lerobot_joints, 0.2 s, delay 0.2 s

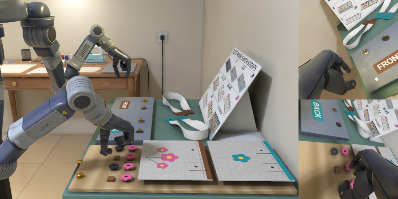R joints 60 26 -52 110 50 -95 -38, 431 -203 52, 1 0 -100, 65 76 1, 19, tips 17 23 106, 17 71 108, 7 44 74, -10 41 66, -22 39 60. L joints 78 34 -28 112 46 -107 -22, 372 441 128, 1 0 -100, -100 0 -1, 10, tips 16 -29 125, 15 -64 126, 7 -44 74, -10 -41 66, -22 -39 60. Torso joints 531. Base. Camera 567 -1020 473, -5 95 -30, 100 4 -1
{"right_j1.pos": 59.9, "right_j2.pos": 26.0, "right_j3.pos": -52.0, "right_j4.pos": 109.8, "right_j5.pos": 50.3, "right_j6.pos": -95.0, "right_j7.pos": -37.7, "right_grip.pos": 20, "right_thumb_x.pos": 16.6, "right_thumb_y.pos": 23.3, "right_thumb_z.pos": 106.1, "right_index_x.pos": 16.7, "right_index_y.pos": 70.6, "right_index_z.pos": 107.9, "right_middle_x.pos": 6.6, "right_middle_y.pos": 44.0, "right_middle_z.pos": 73.7, "right_ring_x.pos": -10.1, "right_ring_y.pos": 40.5, "right_ring_z.pos": 66.4, "right_little_x.pos": -21.6, "right_little_y.pos": 38.6, "right_little_z.pos": 59.6, "left_j1.pos": 77.7, "left_j2.pos": 34.0, "left_j3.pos": -28.4, "left_j4.pos": 112.0, "left_j5.pos": 45.6, "left_j6.pos": -106.7, "left_j7.pos": -22.2, "left_grip.pos": 10, "left_thumb_x.pos": 15.5, "left_thumb_y.pos": -29.1, "left_thumb_z.pos": 124.8, "left_index_x.pos": 15.3, "left_index_y.pos": -63.9, "left_index_z.pos": 125.7, "left_middle_x.pos": 6.7, "left_middle_y.pos": -43.6, "left_middle_z.pos": 73.9, "left_ring_x.pos": -9.8, "left_ring_y.pos": -40.5, "left_ring_z.pos": 65.8, "left_little_x.pos": -21.7, "left_little_y.pos": -39.3, "left_little_z.pos": 59.9, "t1.pos": 531.3, "forward.pos": 0.0, "left.pos": 0.0, "turn_left.pos": 0.0}

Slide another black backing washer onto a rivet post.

{"right_j1.pos": 63.9, "right_j2.pos": 25.4, "right_j3.pos": -50.4, "right_j4.pos": 106.8, "right_j5.pos": 52.0, "right_j6.pos": -96.4, "right_j7.pos": -43.9, "right_grip.pos": 20, "right_thumb_x.pos": 16.6, "right_thumb_y.pos": 23.2, "right_thumb_z.pos": 106.1, "right_index_x.pos": 16.7, "right_index_y.pos": 70.6, "right_index_z.pos": 108.0, "right_middle_x.pos": 6.6, "right_middle_y.pos": 44.0, "right_middle_z.pos": 73.8, "right_ring_x.pos": -10.1, "right_ring_y.pos": 40.7, "right_ring_z.pos": 66.0, "right_little_x.pos": -21.2, "right_little_y.pos": 39.1, "right_little_z.pos": 59.3, "left_j1.pos": 77.7, "left_j2.pos": 33.9, "left_j3.pos": -28.4, "left_j4.pos": 112.0, "left_j5.pos": 45.5, "left_j6.pos": -106.7, "left_j7.pos": -22.2, "left_grip.pos": 10, "left_thumb_x.pos": 15.6, "left_thumb_y.pos": -29.0, "left_thumb_z.pos": 124.9, "left_index_x.pos": 15.2, "left_index_y.pos": -63.9, "left_index_z.pos": 125.7, "left_middle_x.pos": 6.6, "left_middle_y.pos": -43.5, "left_middle_z.pos": 73.3, "left_ring_x.pos": -9.8, "left_ring_y.pos": -40.6, "left_ring_z.pos": 65.2, "left_little_x.pos": -21.5, "left_little_y.pos": -39.4, "left_little_z.pos": 59.9, "t1.pos": 531.3, "forward.pos": -0.1, "left.pos": 0.1, "turn_left.pos": 0.0}
